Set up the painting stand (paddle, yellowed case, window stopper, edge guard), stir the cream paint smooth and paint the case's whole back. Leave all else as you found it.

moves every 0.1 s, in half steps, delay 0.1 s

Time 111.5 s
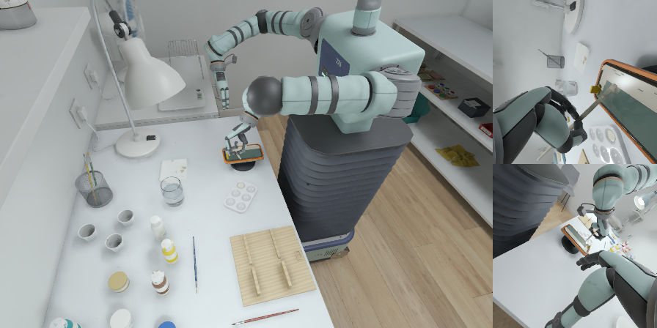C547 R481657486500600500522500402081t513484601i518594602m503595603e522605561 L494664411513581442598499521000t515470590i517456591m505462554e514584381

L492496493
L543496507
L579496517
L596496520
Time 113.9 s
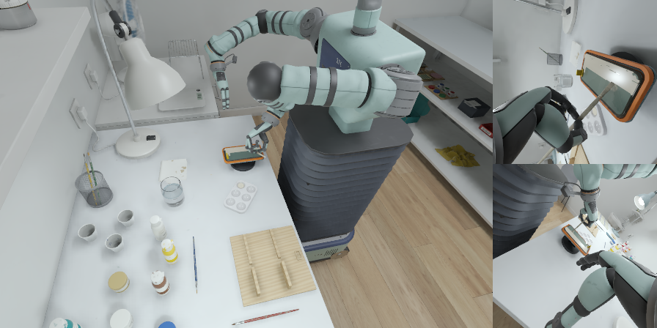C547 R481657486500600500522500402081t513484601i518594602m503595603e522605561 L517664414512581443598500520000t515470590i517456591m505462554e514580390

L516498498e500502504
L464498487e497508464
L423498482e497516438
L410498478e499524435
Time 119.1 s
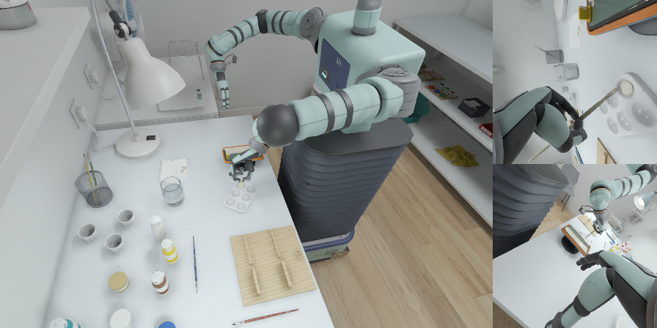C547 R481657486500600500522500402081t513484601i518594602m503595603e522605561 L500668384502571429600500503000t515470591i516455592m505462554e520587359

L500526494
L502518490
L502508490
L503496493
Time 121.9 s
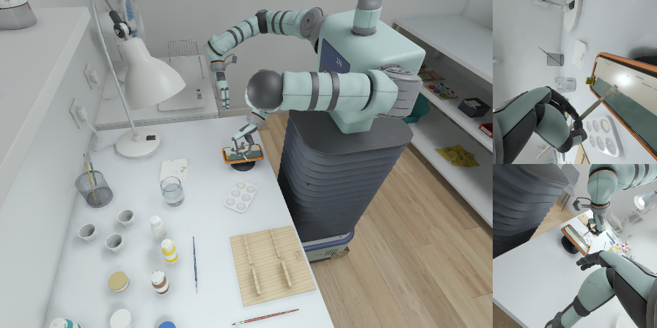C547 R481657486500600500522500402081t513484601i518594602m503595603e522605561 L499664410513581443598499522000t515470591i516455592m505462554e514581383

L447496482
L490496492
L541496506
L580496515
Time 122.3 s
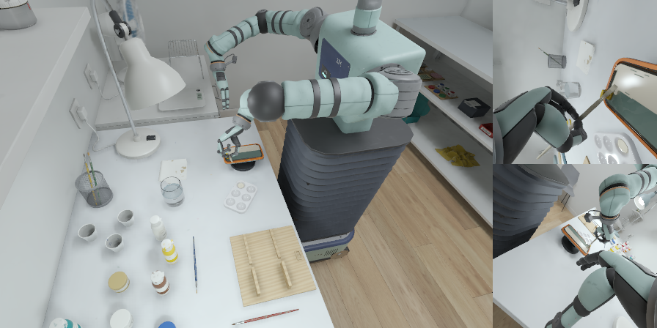C547 R481657486500600500522500402081t513484601i518594602m503595603e522605561 L491664408513581443598500521000t515470591i516455592m505462554e515585377

L596496520
L599496521e498484553
L600498519e500488558
L593498516e503488562
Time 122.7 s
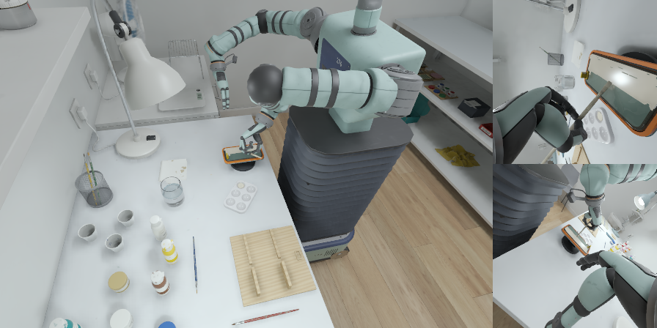C547 R481657486500600500522500402081t513484601i518594602m503595603e522605561 L512664412511581443598501521000t516470591i516455591m505462554e514580386

L557496508
L515496500
L465498490
L424498480e496518436
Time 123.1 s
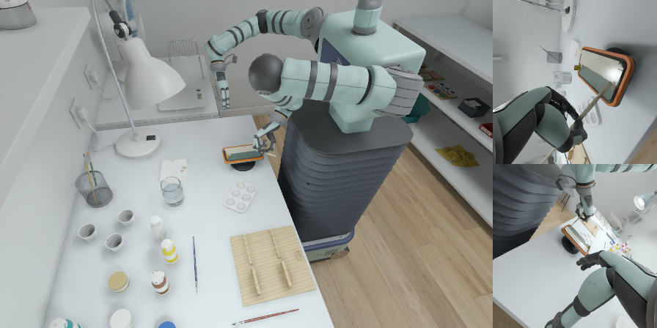C547 R481657486500600500522500402081t513484601i518594602m503595603e522605561 L520664414512581442598500521000t515470591i516455591m505462554e515578395

L408498477
L406498477
L407498479
L413496480e505530457
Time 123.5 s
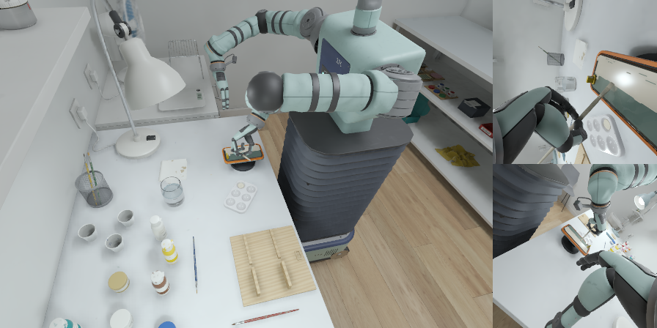C547 R481657486500600500522500402081t513484601i518594602m503595603e522605561 L499664409513581442598500521000t515470591i516455591m505462554e514582382

L448496485
L492498493
L541498506
L580496515
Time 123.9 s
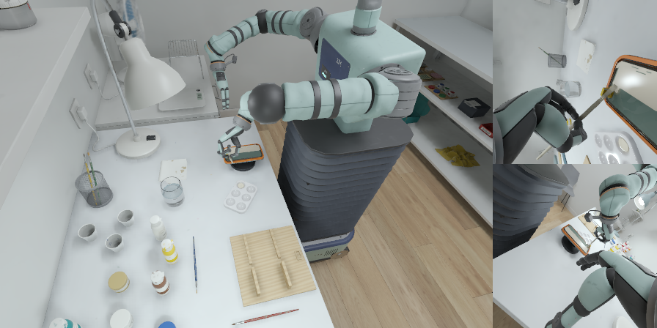C547 R481657486500600500522500402081t513484601i518594602m503595603e522605561 L491664407513581443598500521000t515470591i516455591m505462554e515585376

L596496520
L599498521
L600498519e499486560
L593496516t499497498e502492559
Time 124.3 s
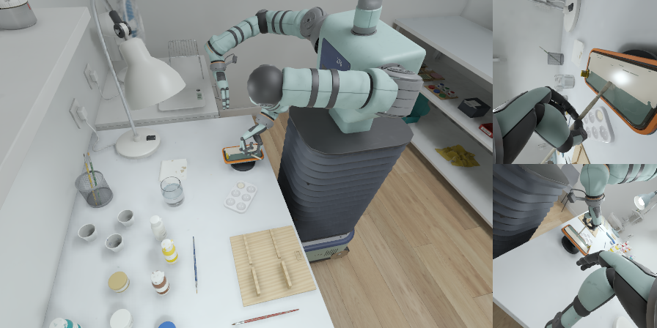C547 R481657486500600500522500402081t513484601i518594602m503595603e522605561 L512664412511581443598501521000t515470591i516455591m505462554e514580385

L557496508
L513498499
L466498488501500498500
L426498480
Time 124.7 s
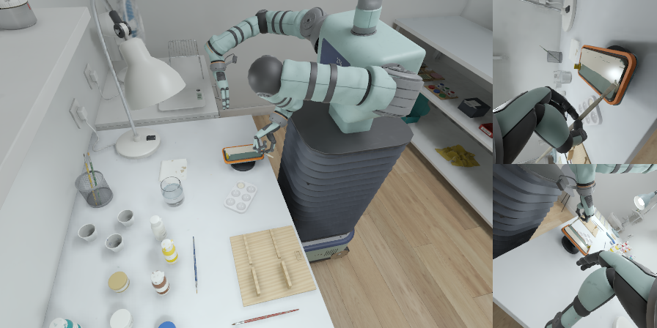C547 R481657486500600500522500402081t513484601i518594602m503595603e522605561 L520664413512581443598500521000t515470590i516455591m505462554e515578393

L408498477e500524431
L405498478e502530436
L407496479e504530448
L415496480
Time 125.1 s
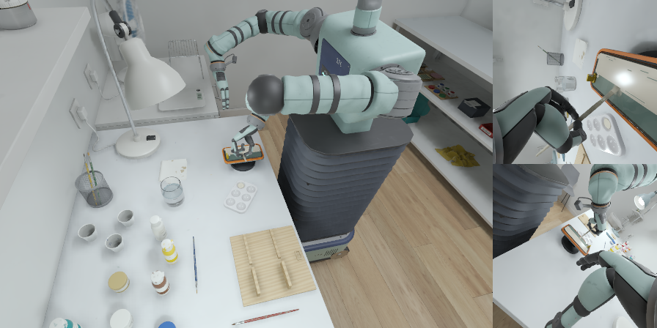C547 R481657486500600500522500402081t513484601i518594602m503595603e522605561 L499664408513581443598499521000t514470590i516455591m505462554e515582380

L448496485
L490498492
L541498506
L582496516
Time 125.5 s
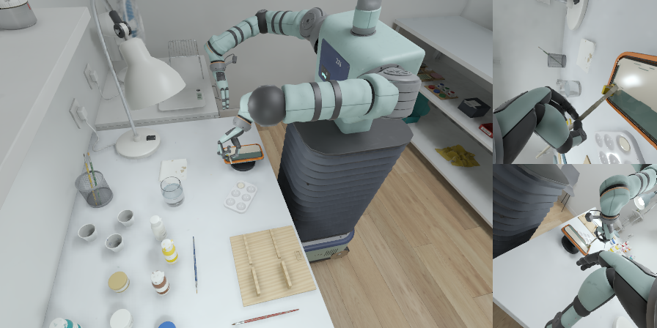C547 R481657486500600500522500402081t513484601i518594602m503595603e522605561 L491664406513581443598499521000t514470590i516455591m505462554e515585374

L598496520
L599498521e497484555
L598498519e499488560
L593496516e501488565
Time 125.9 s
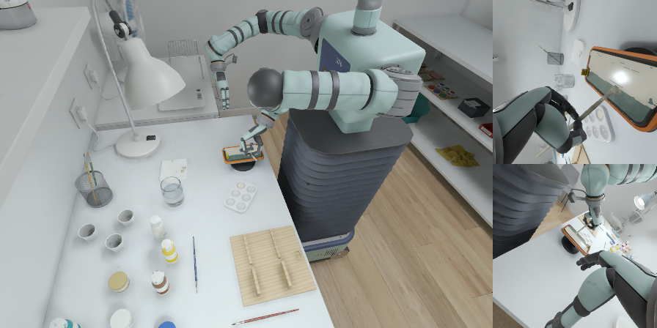C547 R481657486500600500522500402081t513484601i518594602m503595603e522605561 L512664411511581443598500520000t514470590i516455591m505462554e514581384

L557496508
L515498500
L463498489
L423498482e499518435
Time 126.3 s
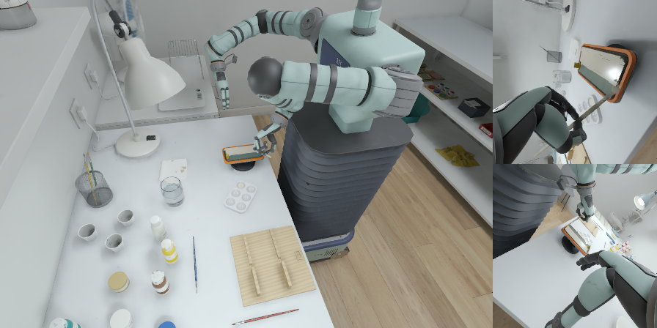C547 R481657486500600500522500402081t513484601i518594602m503595603e522605561 L520664412512581443598500520000t514470590i516455591m505462554e514579392

L410498478e501524429
L408498476e503526439
L408496477e506528448
L412496481
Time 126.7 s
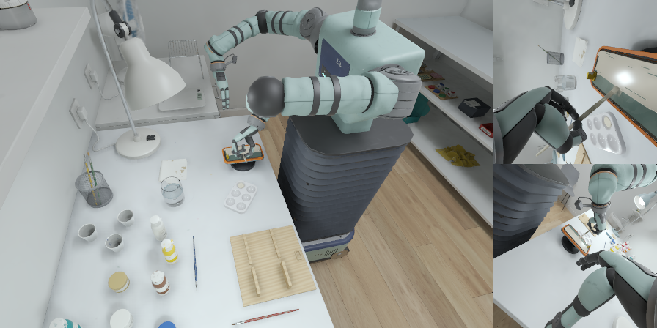C547 R481657486500600500522500402081t513484601i518594602m503595603e522605561 L500664407513581443598499521000t514470590i516455591m505462554e515583379

L447496487
L485498494
hold
hold
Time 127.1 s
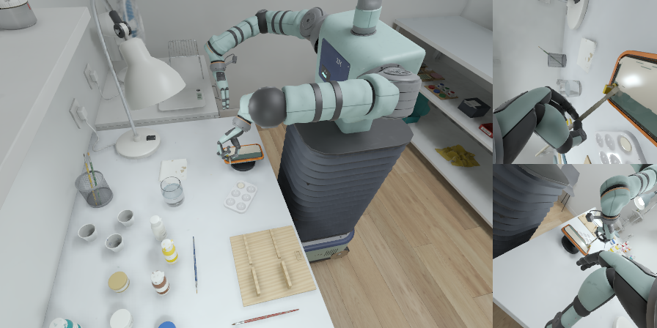C547 R481657486500600500522500402081t513484601i518594602m503595603e522605561 L490664405513581443598499521000t514470590i516455591m505462554e515586373

L500476504
L504458502497502501500
L521472470489510500500
L536496433482520497500
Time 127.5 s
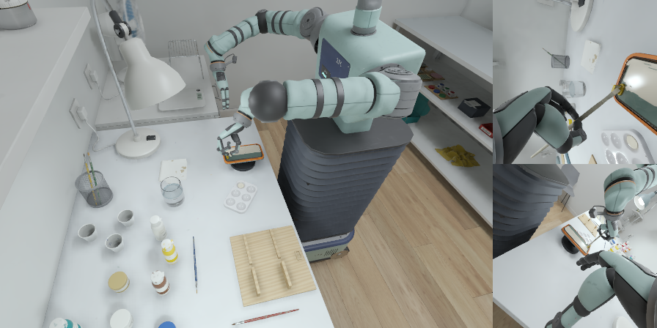C547 R481657486500600500522500402081t513484601i518594602m503595603e522605561 L490659405511580441598501519000t514470590i516455591m505462554e515582374

L541512420482522497500e514508445
L540522423484518498500
L532532437487510499500
L522538457
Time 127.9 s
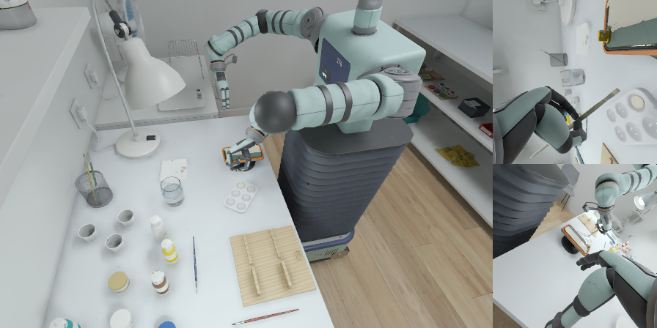C547 R481657486500600500522500402081t513484601i518594602m503595603e522605561 L498663388503572430600500504000t514470590i516455591m505462554e518582363

L511524479
L505506493
hold
hold
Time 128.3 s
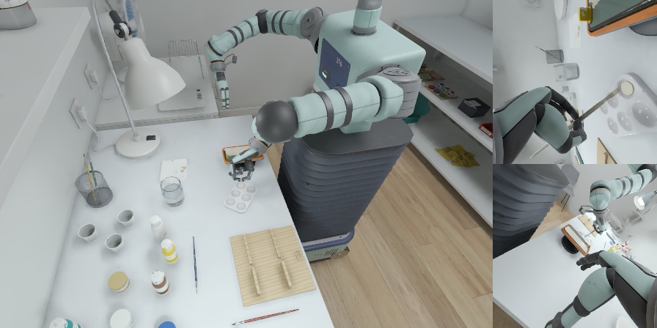C547 R481657486500600500522500402081t513484601i518594602m503595603e522605561 L500667384502571429600500504000t514470590i516455591m505462554e519586360

L499514497
L493530495
L495530491
L500520489
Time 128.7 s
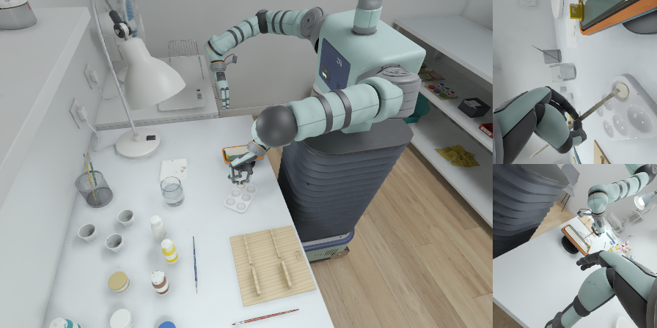C547 R481657486500600500522500402081t513484601i518594602m503595603e522605561 L499672383503570429600500504000t514470590i516455591m505462554e519589360

L504508491502502501500
L503496493
L503478497
L507456505
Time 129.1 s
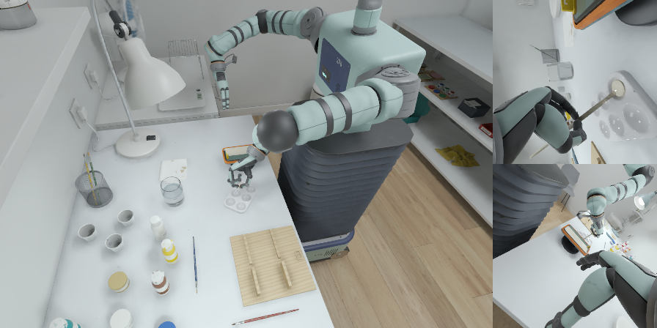C547 R481657486500600500522500402081t513484601i518594602m503595603e522605561 L499673382502571430600500503000t514470590i516455591m505462554e520591359

L516426519t502497499
L530408532500498500500
L545414544504494500500
L555434555509488499500
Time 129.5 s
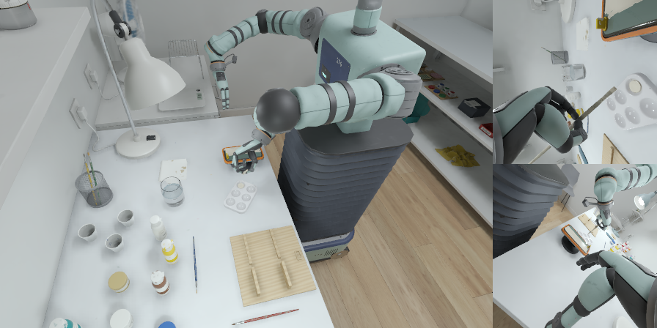C547 R481657486500600500522500402081t513484601i518594602m503595603e522605561 L504657387502572430600500504000t515470590i516456591m505462554e519579361

L565462563516480502500
L571488570521474502500
L563512563515480500500e489502584
L549526548506490500500e489524565
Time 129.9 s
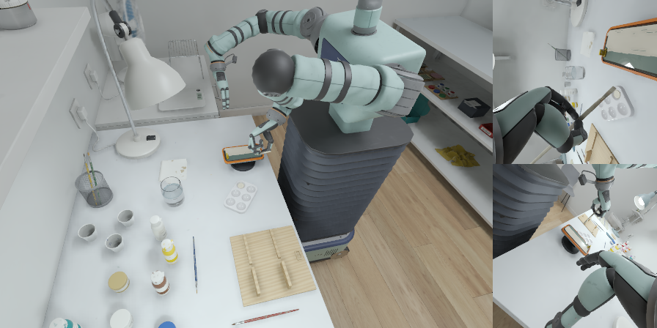C547 R481657486500600500522500402081t513484601i518594602m503595603e522605561 L518651402510580441598500518000t516470590i516456591m505462554e516567377

L528520527e493518538
L512506507
hold
hold
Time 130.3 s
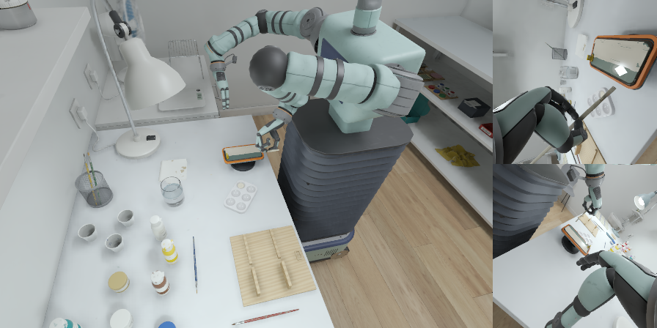C547 R481657486500600500522500402081t513484601i518594602m503595603e522605561 L523655407512581442598500520000t516470590i516456591m505462554e515570387

L499514530503498499500e501506535
L497532555503496499500e501522561
L500536532500498500500
L497532492
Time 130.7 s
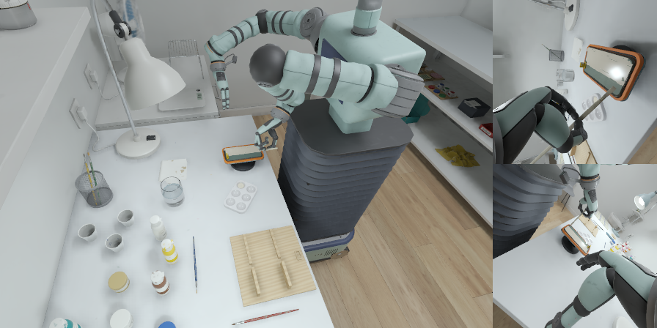C547 R481657486500600500522500402081t513484601i518594602m503595603e522605561 L522660414513581443597500522000t516470590i516456591m505462554e515572395

L463520474
L427504472
L411498474e498522430
L406498477t499496499e501526434
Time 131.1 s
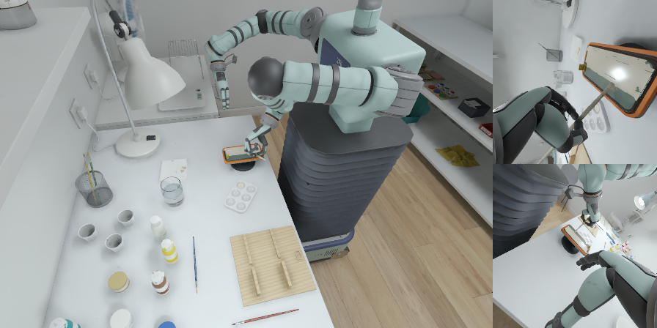C547 R481657486500600500522500402081t513484601i518594602m503595603e522605561 L511664409514581443597499522000t516470590i516456591m505462554e514577388

L405496478e503526445
L414496478e504524454
L449496483
L492496493
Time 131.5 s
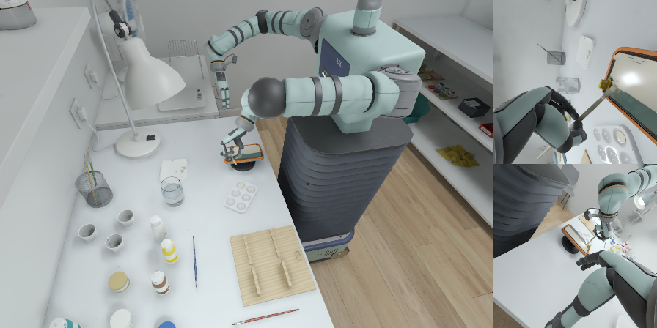C547 R481657486500600500522500402081t513484601i518594602m503595603e522605561 L491664405514581443597499523000t515470591i516455591m505462554e515582376

L543496507
L579496517
L595496522
L599496523e498486558
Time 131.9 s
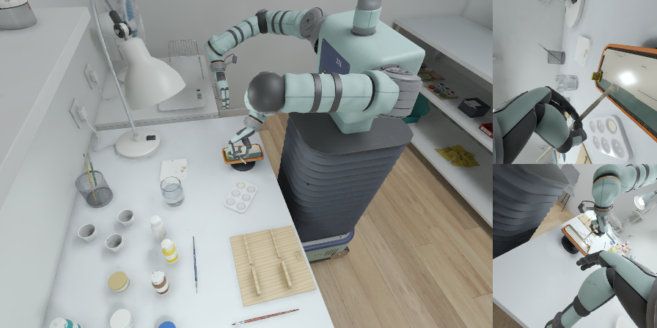C547 R481657486500600500522500402081t513484601i518594602m503595603e522605561 L502664407513581443598500522000t515470591i516455591m505462554e515580379

L599496521e500490563
L592498518e502492564
L557498508
L515496500
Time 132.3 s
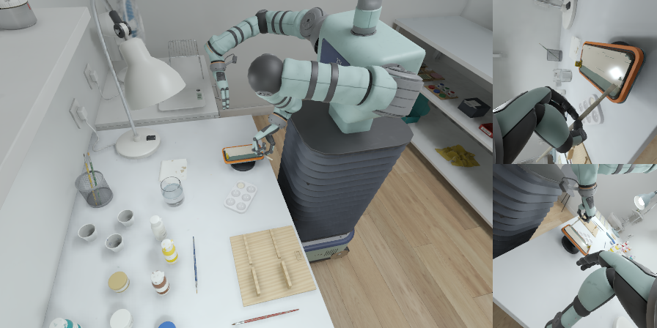C547 R481657486500600500522500402081t513484601i518594602m503595603e522605561 L521664411512581443598500521000t515470591i516455591m505462554e515577392

L466498488
L426498480e497516434
L408498476
L407498475
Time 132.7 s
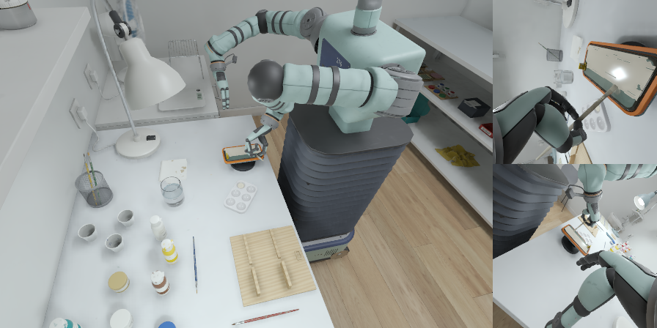C547 R481657486500600500522500402081t513484601i518594602m503595603e522605561 L511664409514581443597499522000t514470591i516455591m505462554e514578387

L406496477
L413496480
L448496485
L492498493
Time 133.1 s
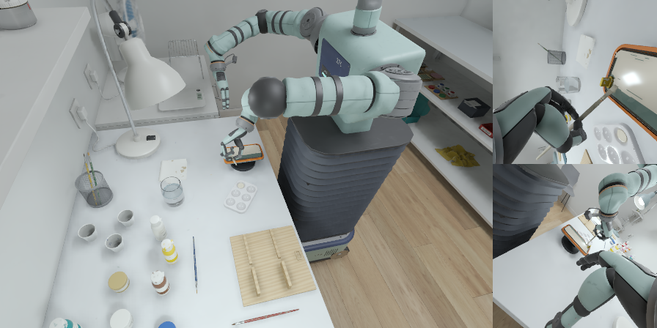C547 R481657486500600500522500402081t513484601i518594602m503595603e522605561 L492664404514581443597499523000t514470591i516455591m505462554e515582376

L541498506e500500506
L579496517e496490524
L597496522e494484545
L599498521e496484557
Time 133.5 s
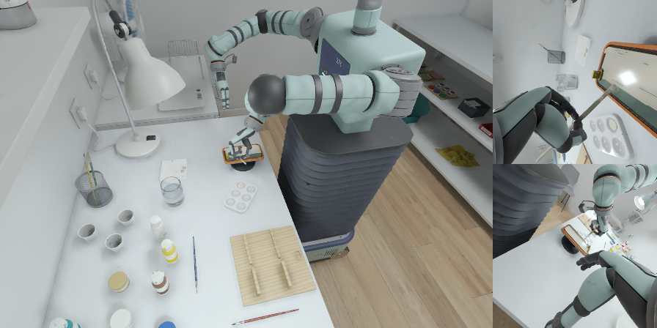C547 R481657486500600500522500402081t513484601i518594602m503595603e522605561 L502664406513581443598500522000t515470591i516455591m505462554e515581377

L598496520e499484565
L590496517e502488568
L559498509e502494544
L515498500e500502506
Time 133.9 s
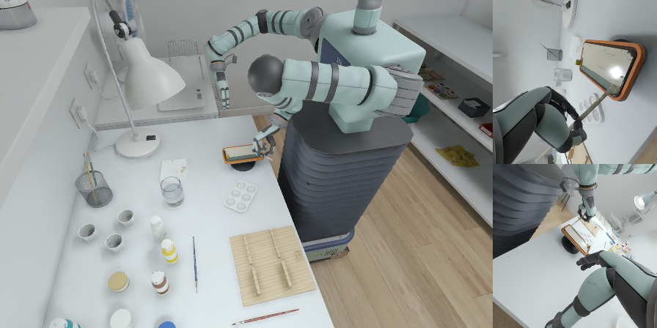C547 R481657486500600500522500402081t513484601i518594602m503595603e522605561 L522664410512581443598500521000t515470591i516455591m505462554e515577391

L464498487e498508462
L424498480e499514435
L408498476e500518431
L406498477e502522436
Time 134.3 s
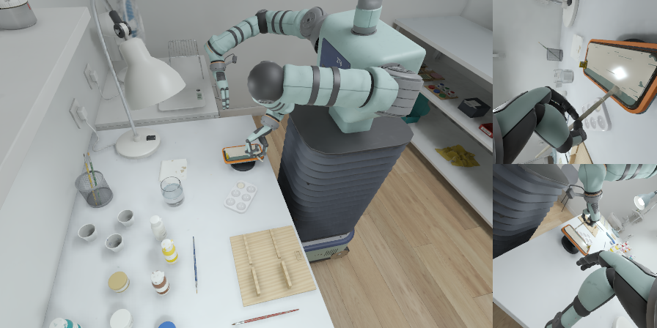C547 R481657486500600500522500402081t513484601i518594602m503595603e522605561 L511664408514581443597499522000t514470591i516455591m505462554e514578386

L405498478e505526446
L414496478e507524457
L449498483
L490498492
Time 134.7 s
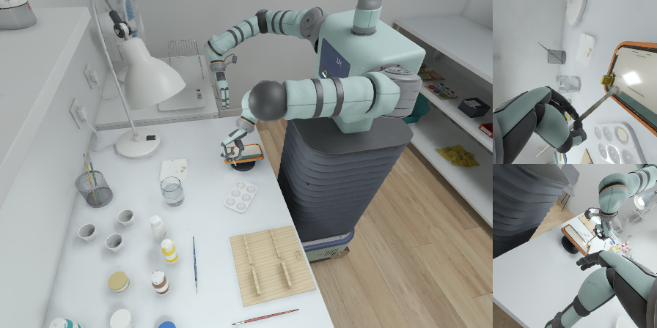C547 R481657486500600500522500402081t513484601i518594602m503595603e522605561 L492664403514581443597499523000t514470591i516455591m505462554e515583374

L541498506
L579496517
L595496522
L599498521
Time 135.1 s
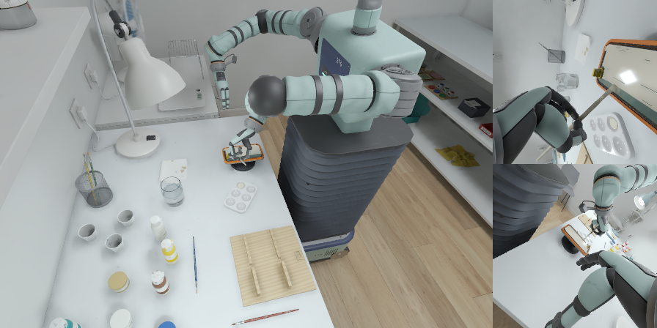C547 R481657486500600500522500402081t513484601i518594602m503595603e522605561 L502664405513581443598500522000t514470591i516455591m505462554e515581376

L599498521e497488561
L592496518e500494563
L557498508
L515498500
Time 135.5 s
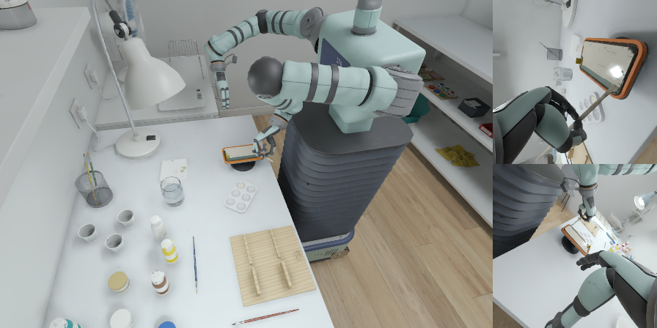C547 R481657486500600500522500402081t513484601i518594602m503595603e522605561 L522664409512581443598500521000t514470591i516455591m505462554e514578390

L466498488
L424498480t501496498e499512435
L408498476e502520427
L407498475e504524437
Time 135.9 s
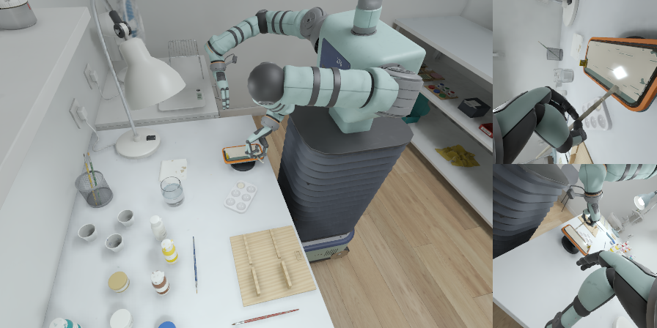C547 R481657486500600500522500402081t513484601i518594602m503595603e522605561 L511664407514581443597499522000t515470591i516455591m505462554e514578385

L408496477e506526444
L413496480
L447496487
L483498493
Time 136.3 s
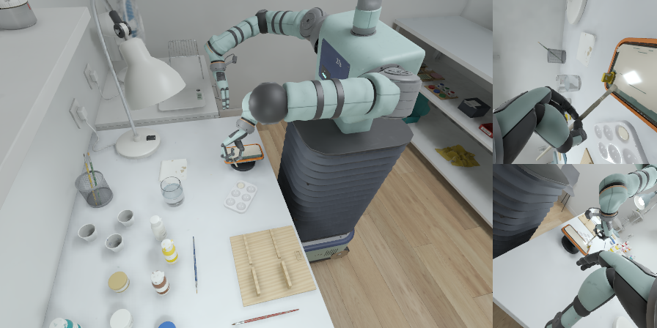C547 R481657486500600500522500402081t513484601i518594602m503595603e522605561 L492664402514581443597499523000t515470591i516455591m505462554e515583373

hold
hold
hold
hold
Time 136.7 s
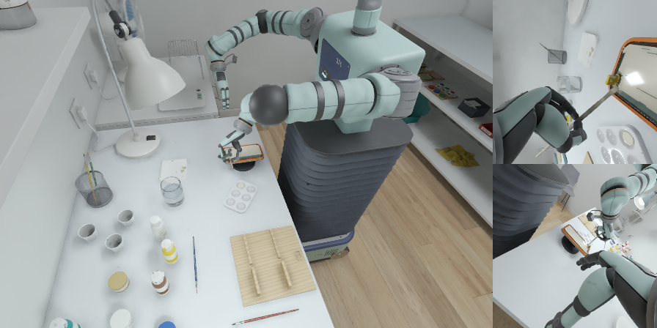C547 R481657486500600500522500402081t513484601i518594602m503595603e522605561 L491664402513581443598500522000t515470591i516455591m505462554e516584372

L504476500497502501500
L512458492494508500500
L532478455482520497500
L547510418474528496500
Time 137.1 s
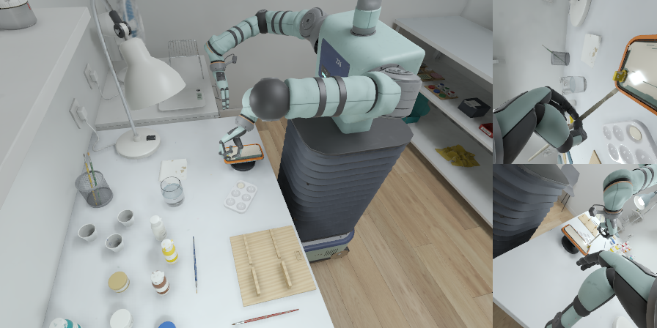C547 R481657486500600500522500402081t513484601i518594602m503595603e522605561 L493659400510578439599500517000t515470590i516455591m505462554e516580371

L542534418482520497500
L531544439494508500500
L517530468
hold
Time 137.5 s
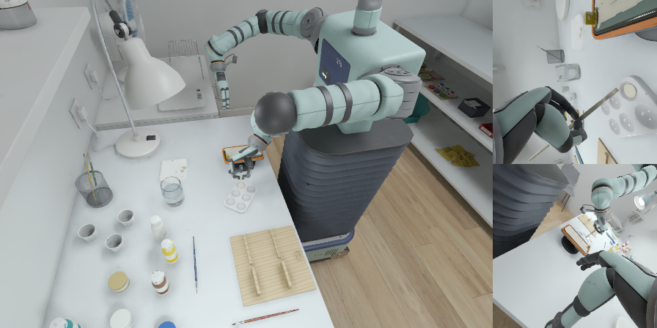C547 R481657486500600500522500402081t513484601i518594602m503595603e522605561 L500667384503571430600500504000t515470590i516455591m505462554e518582363

hold
hold
L501516498e502522496
L500532496e503536499
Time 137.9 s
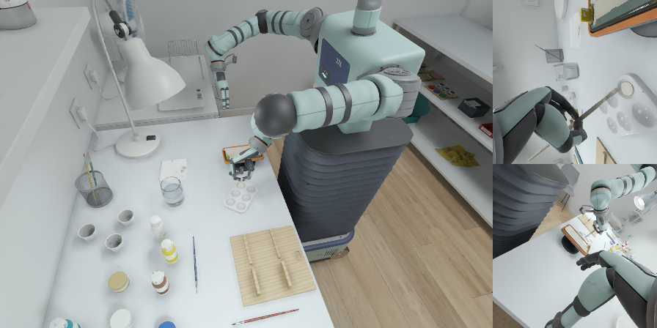C547 R481657486500600500522500402081t513484601i518594602m503595603e522605561 L500668384503571430600500505000t515470590i516455591m505462554e518583362

L501528492e503530497
L502518490500500500500
L504508491
L503496493
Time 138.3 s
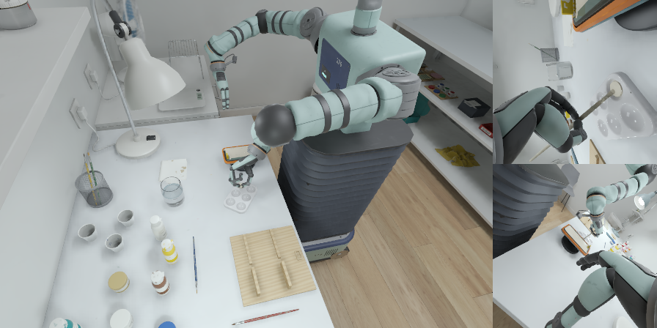C547 R481657486500600500522500402081t513484601i518594602m503595603e522605561 L500674383504571430600500505000t515470590i516455591m505462554e519589361

L503478497
L505456504
L517428518
L530408532500498500500
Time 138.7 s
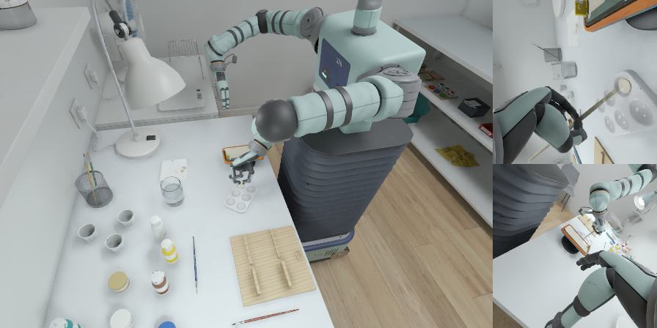C547 R481657486500600500522500402081t513484601i518594602m503595603e522605561 L501667383504571430600500505000t515470590i516455591m505462554e519586360

L542414545504494502500
L553434554510488502500
L564462565516480502500
L568488571521474502500
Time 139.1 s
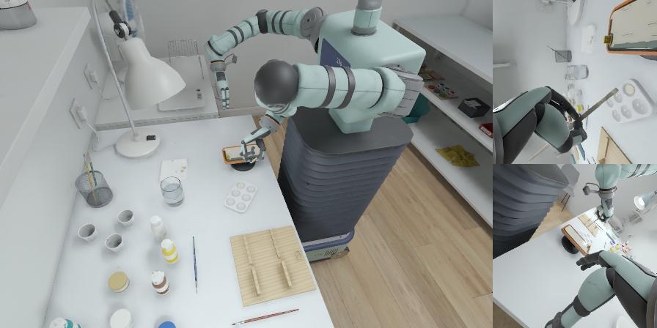C547 R481657486500600500522500402081t513484601i518594602m503595603e522605561 L511651394506575434599501511000t515470590i516455591m505462554e517569369

L561514562515480500500e490506576
L549528548507490499500e492524568
L530520527e495520539
hold
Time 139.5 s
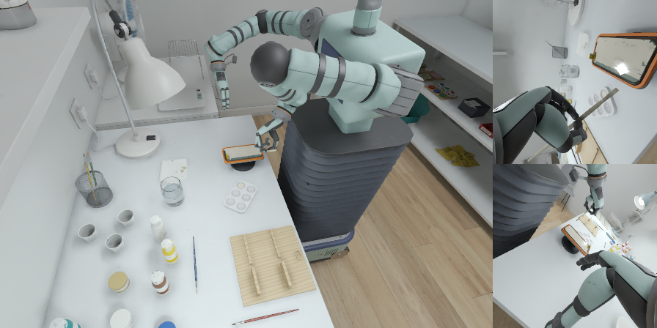C547 R481657486500600500522500402081t513484601i518594602m503595603e522605561 L522655407513581442598500522000t515470590i516455591m505462554e516568387

hold
hold
L498516516
L494532530
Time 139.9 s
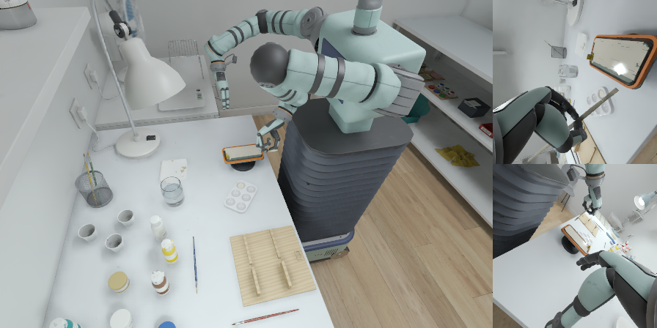C547 R481657486500600500522500402081t513484601i518594602m503595603e522605561 L523656407513581443597500522000t515470590i516455591m505462554e516569389

L500536511
L500532485
L465518475e496528453
L426504474e497524428
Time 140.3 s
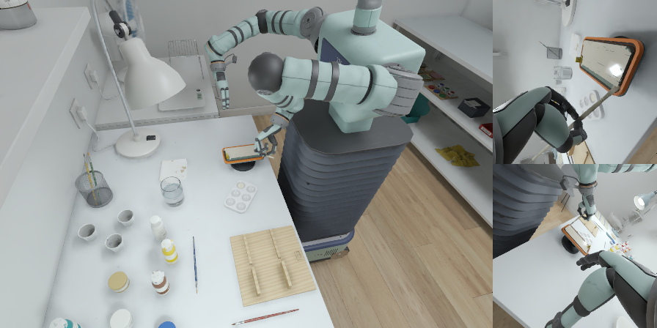C547 R481657486500600500522500402081t513484601i518594602m503595603e522605561 L521664409514581442597499522000t515470590i516455591m505462554e515576392

L410500476e502520427
L408498477501500503500e505522435
L408496477501500503500
L414496478
